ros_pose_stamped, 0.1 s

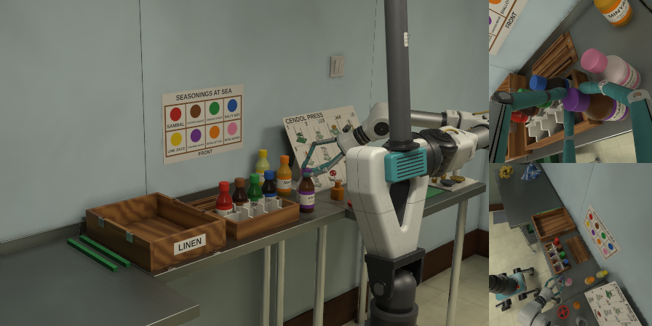R 530 -204 977, 69 41 -60, -52 -30 -80, 24, tips 0 -12 198, 20 9 200, -20 9 201. Base. Camera -880 1228 1555, 74 -61 -27, -64 -77 1
pose: {position: {x: 0.5301, y: -0.2043, z: 0.9770}, orientation: {x: -0.775, y: 0.444, z: -0.221, w: 0.390}}
gripper: {position: 0.0236}
thumb: {thumb_x: 0.0000, thumb_y: -0.0118, thumb_z: 0.1985}
index: {index_x: 0.0195, index_y: 0.0087, index_z: 0.2005}
middle: {middle_x: -0.0196, middle_y: 0.0089, middle_z: 0.2006}
base: {forward: 0.0000, left: 0.0000, turn_left: 0.000}

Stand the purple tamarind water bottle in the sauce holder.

pose: {position: {x: 0.5303, y: -0.1962, z: 1.0178}, orientation: {x: -0.773, y: 0.448, z: -0.223, w: 0.389}}
gripper: {position: 0.0087}
thumb: {thumb_x: 0.0000, thumb_y: -0.0100, thumb_z: 0.1979}
index: {index_x: 0.0038, index_y: 0.0041, index_z: 0.1956}
middle: {middle_x: -0.0037, middle_y: 0.0043, middle_z: 0.1957}
